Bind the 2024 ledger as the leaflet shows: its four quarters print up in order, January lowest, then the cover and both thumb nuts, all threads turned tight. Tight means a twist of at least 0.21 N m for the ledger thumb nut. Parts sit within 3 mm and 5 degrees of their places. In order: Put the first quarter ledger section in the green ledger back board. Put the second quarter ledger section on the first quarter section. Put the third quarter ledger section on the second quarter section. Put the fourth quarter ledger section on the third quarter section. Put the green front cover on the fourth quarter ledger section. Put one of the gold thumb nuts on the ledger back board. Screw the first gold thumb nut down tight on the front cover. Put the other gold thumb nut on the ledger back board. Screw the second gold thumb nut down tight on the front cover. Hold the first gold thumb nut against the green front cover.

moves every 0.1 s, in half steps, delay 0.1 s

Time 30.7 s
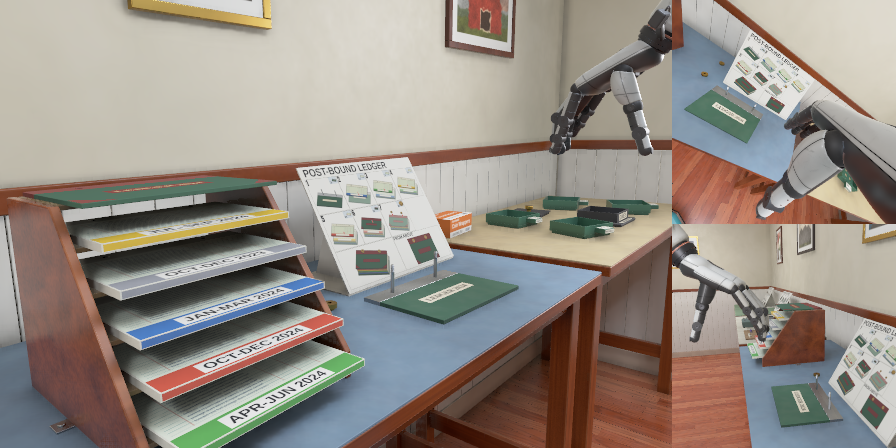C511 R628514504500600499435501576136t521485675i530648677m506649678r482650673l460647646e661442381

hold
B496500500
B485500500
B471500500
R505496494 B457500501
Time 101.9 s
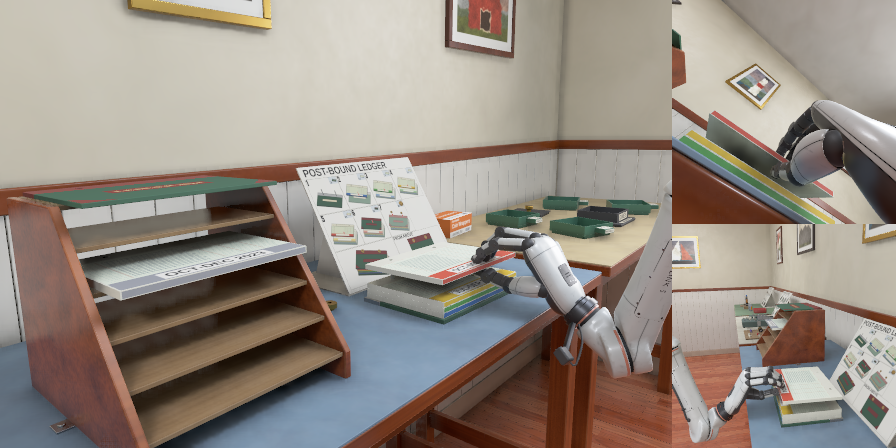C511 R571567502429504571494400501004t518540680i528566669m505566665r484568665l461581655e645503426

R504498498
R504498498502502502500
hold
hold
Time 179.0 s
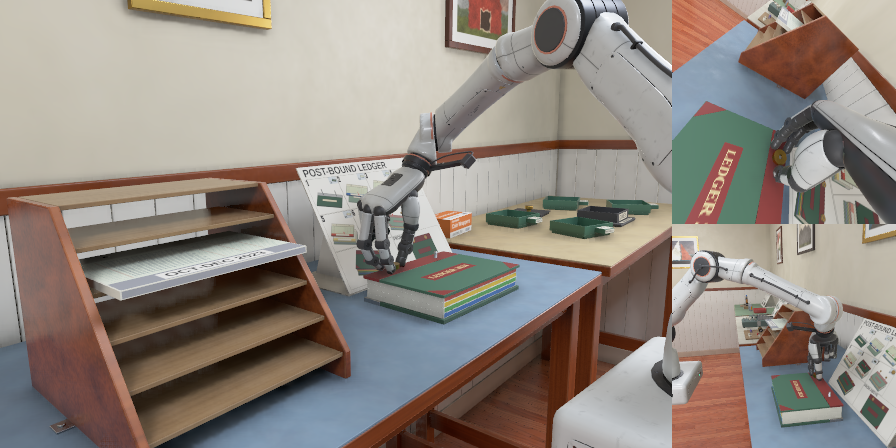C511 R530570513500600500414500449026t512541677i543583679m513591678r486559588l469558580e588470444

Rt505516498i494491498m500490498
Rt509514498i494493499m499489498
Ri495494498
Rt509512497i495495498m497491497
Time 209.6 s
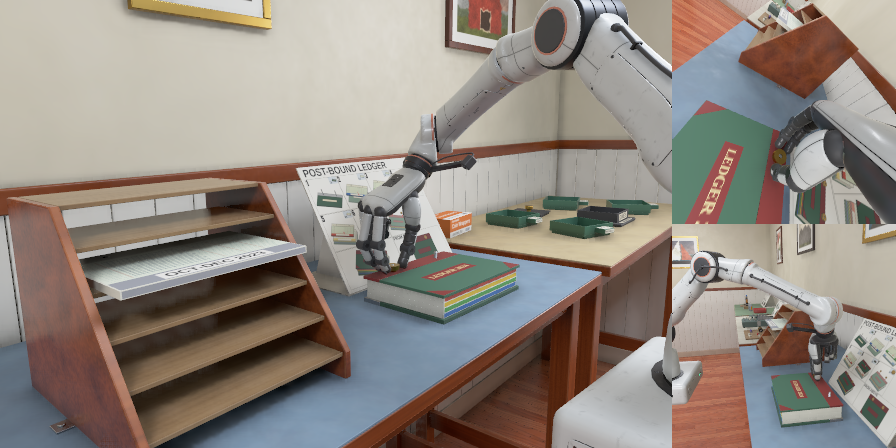C511 R530571514500600500414500449029t521541676i534591678m509591678r486558593l470556584e588471444

Rt500505500i500501500m500495500
R502502498500502500500m500501500
R502502498500502500500t501508498i499495499m500496498r500500499
R502502496500504500500t502520494i498487497m499490495r500500496l500500497
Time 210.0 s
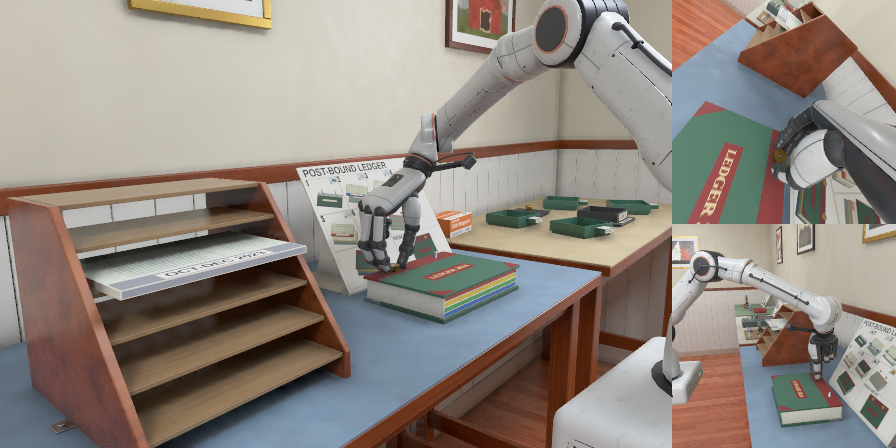C511 R530571514500600500413500450023t521544677i534589678m509587679r486557594l470556584e588470444

R500502496t504531488i497482494m499483492l501500496
R502502498500502502500t504532488i498483494m499483493r500500496
R502502498500504502500t505533487i498483494r500500496l501501496
R500500498500506500500t505532488r500501496
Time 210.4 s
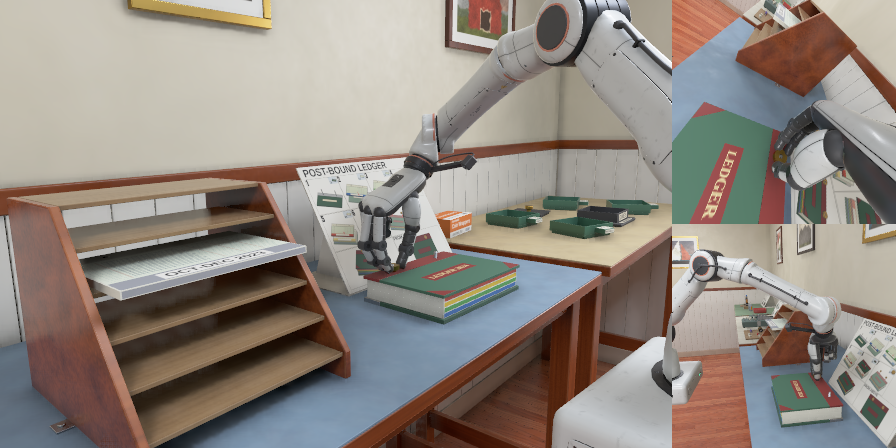C511 R530571513500600500412500452018t520546676i533585678m509586677r486557590l470556581e589470443

R500500498500510500500m499483493r500501496l501501497
R502500498500514502500t505532488r500501496l500501497
R502500498500520502500
R502500498500524500500r500501496l500501497
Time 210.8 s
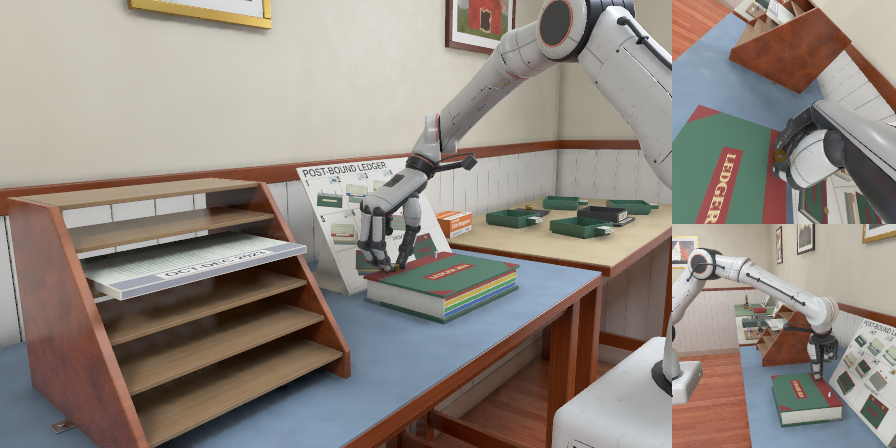C511 R530571513500600500408500460018t519546676i535584678m509586678r486558584l470558576e590467441

R500500498502526500500
R500500498502526500500t509532488r500501497l500501497
R502500498500520500500
R502500498500512500500t511532488r499502498
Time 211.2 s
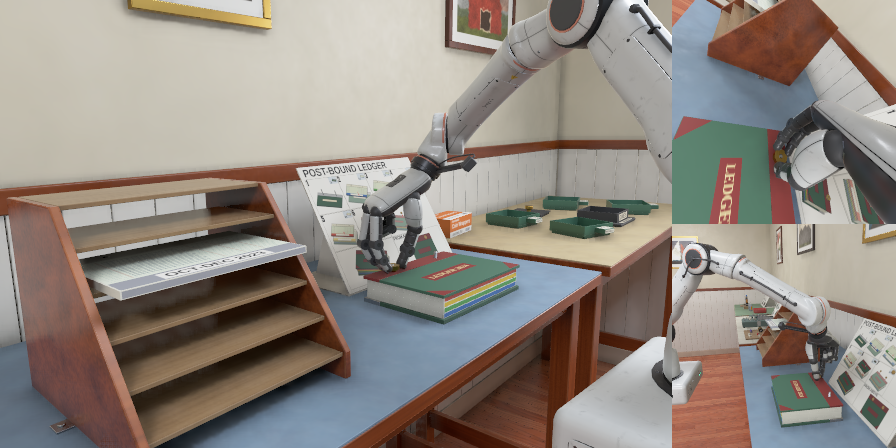C511 R530571513500600500403500476017t516547676i535584677m509585678r486559581l469559573e591464438

R500500498502510502500
R500500498502510502500
R500500498500508500500
R500500498500510500500t513532488i495484494r500501500
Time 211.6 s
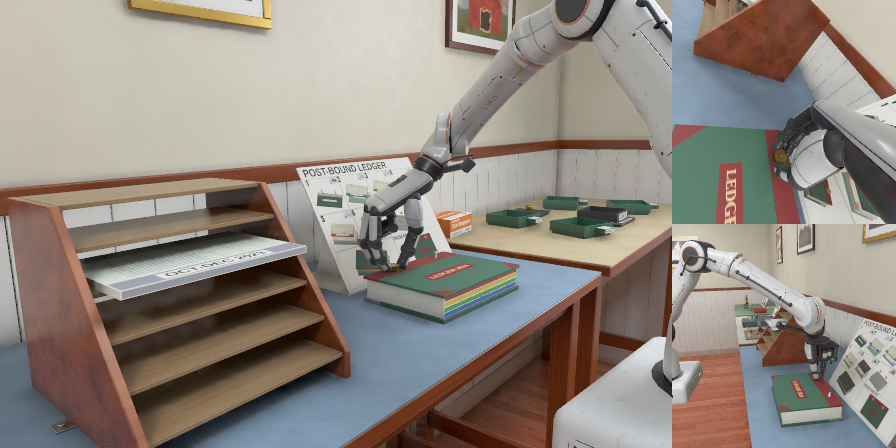C511 R530571513500600500401500483017t516547676i535584677m509585678r486560579l469559572e592462436

R500500498500510500500
R500500498502510500500
R500498498500498500500
hold
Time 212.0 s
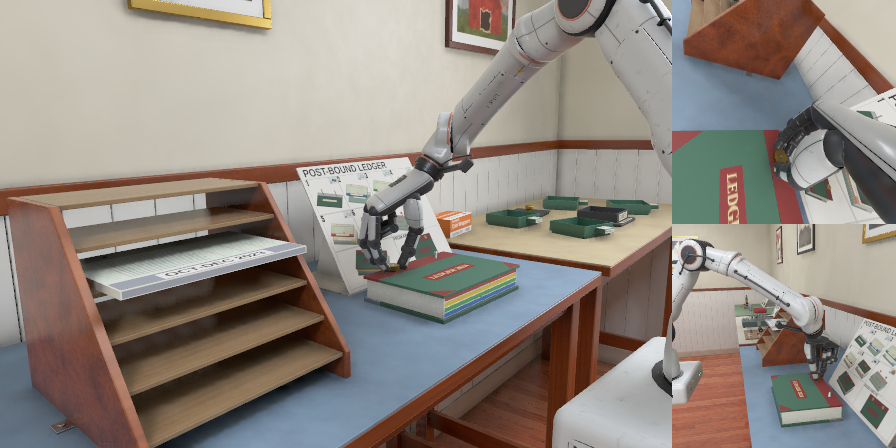C511 R530571513500600500401500489017t517547676i534584678m509585678r486561580l469559572e592461435

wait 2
Rt512533488i496483494
Rt507519494i498490497m500491496
R502498498500500500500t501502500i500499500m500499500
Rt500499500i500501500m500501500
Rt500499500i500502500m500501500
Rt501498499i499502499m500502499
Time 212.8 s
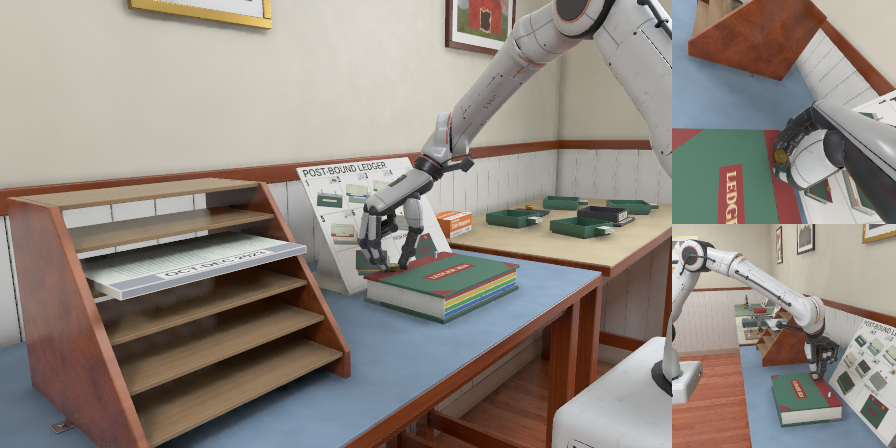C511 R530571513500600499401500486020t518545676i535586678m508586678r486561580l469559572e592462436

Rt501498500i499502500m500502500
Rt502492500i499508500m500509500r500498503l500499502
R500498498t503490501i499511500m500511500r500499505l501497508
Rt503490501r500496507l500499506
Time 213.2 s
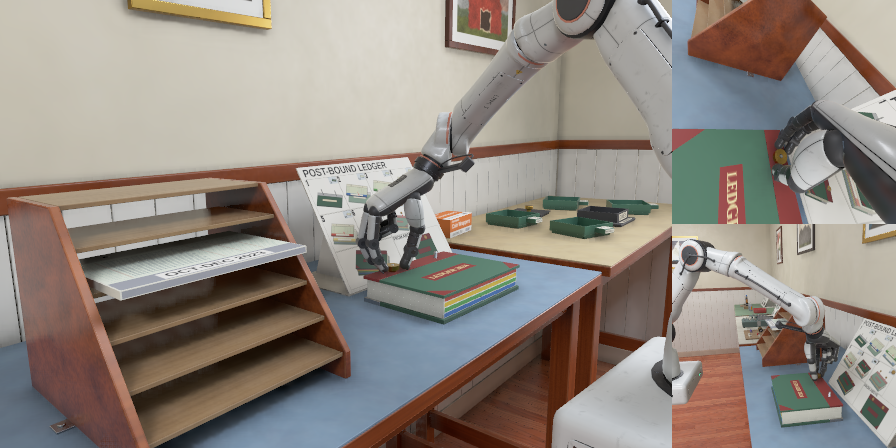C511 R530571513500600499401500486036t519538676i534594678m508595678r486559582l469558575e592462435

Rt503494501i500502500m501501500r500498508l501499503
R502488498t503492500i500502500m501502500r500500505l501498504
R502472498r500500506l501498504
R500450498t500499500r500500503l501498504
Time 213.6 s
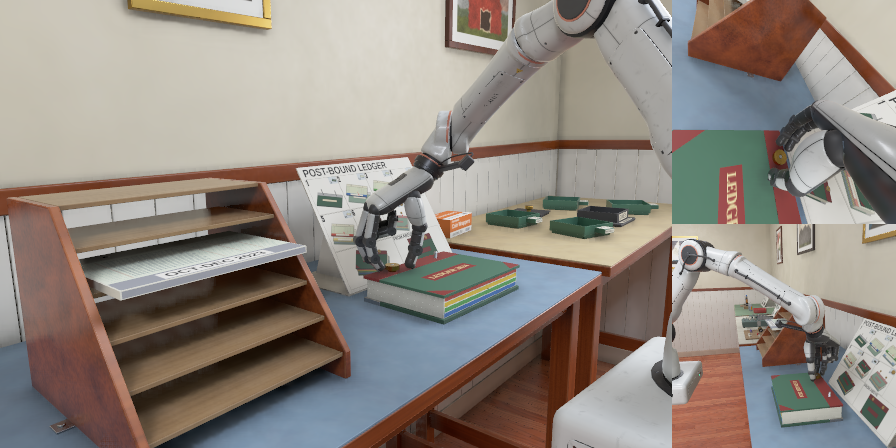C511 R530568513500600499401500486049t523529677i533599678m509599678r486558591l470555581e592461434

R500432498t498504500r500500503l501500503
R489434491500512500500r500500502
R472454479500528500500r500500501
R455478470500538500500
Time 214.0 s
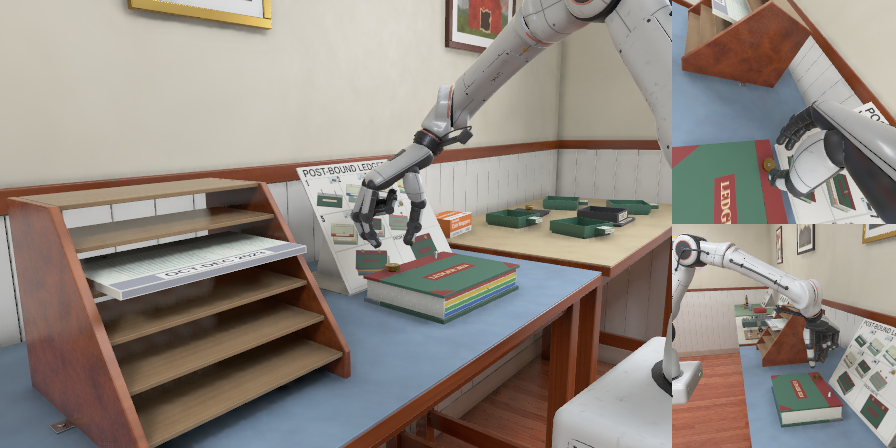C511 R527556511500600500400500496046t521532677i533600678m509600678r486557594l470555584e594456427

R447498463500544500500
R447510461502548500500
R445512461502550502500
R447512463502548502500
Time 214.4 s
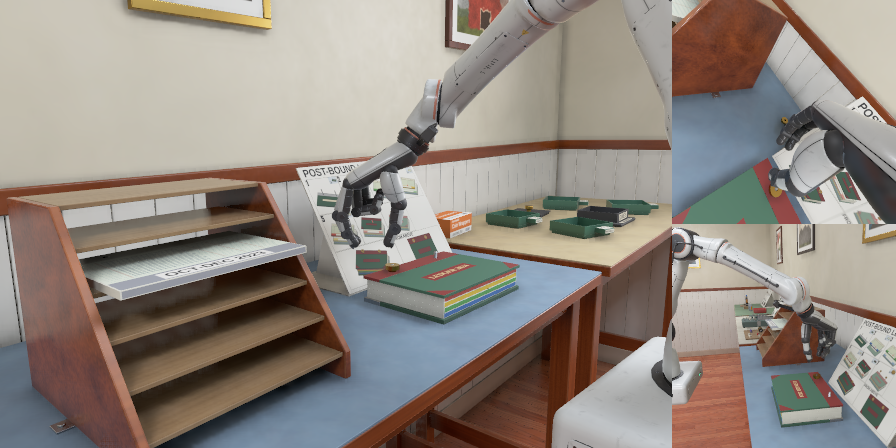C511 R516557504500600499405501531046t521533677i533600678m509600678r486557594l470555584e592450416

R451512469502544500500
R456510474502540500500
R464508480504534500500
R467508487504528500500
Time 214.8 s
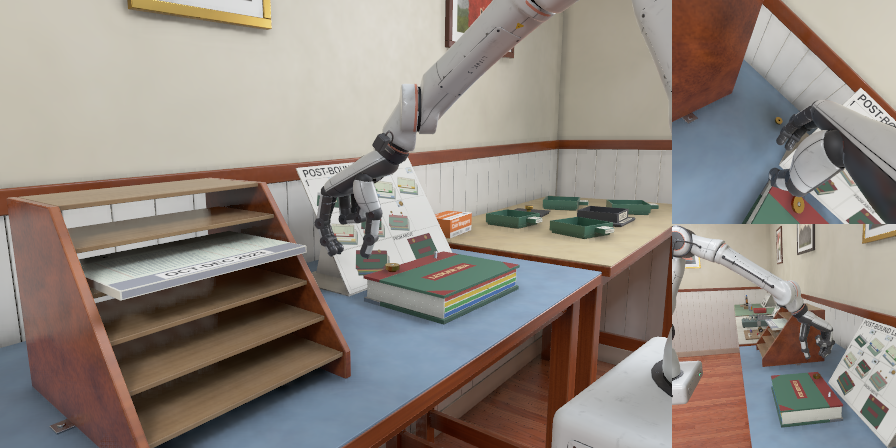C511 R507560499500600499417501556046t521533677i533600678m509600678r486557594l470555584e590448411

R469508489502526500500
R471506493502528500500
R470506497502528500500
R472506499500526500500
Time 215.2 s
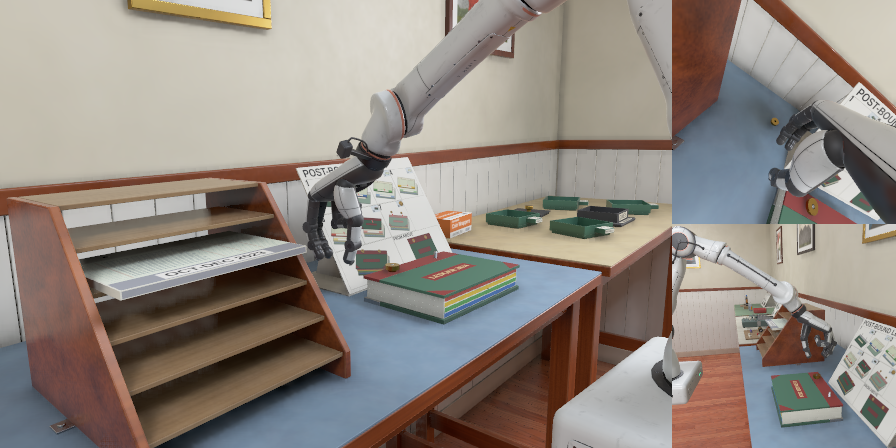C511 R499562498500600499434501575046t521533677i533600678m509600678r486557594l470555584e586449409

R472508501500528500500
R469508505502530500500
R467508511502532500500
R462510517502538500500
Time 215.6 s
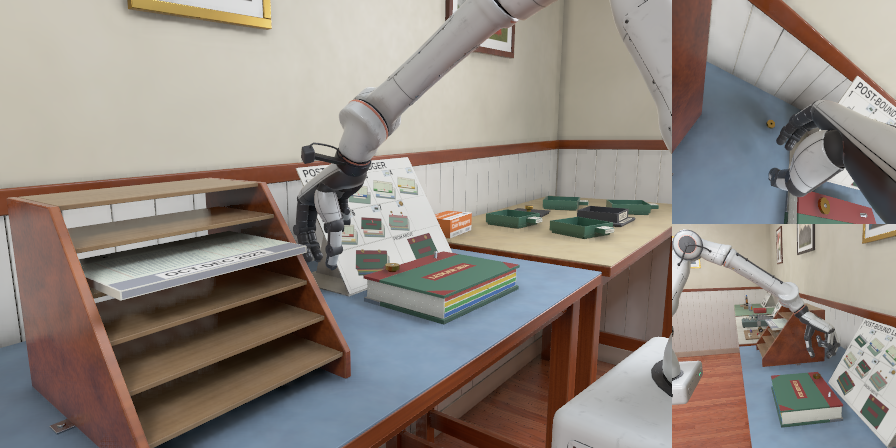C511 R492564499500600499452501588046t521533677i533600678m509600678r486557594l470555584e580452410

R457512526502544500500
R454514536502548498500
R456514542502550498500
R456514544502550498500
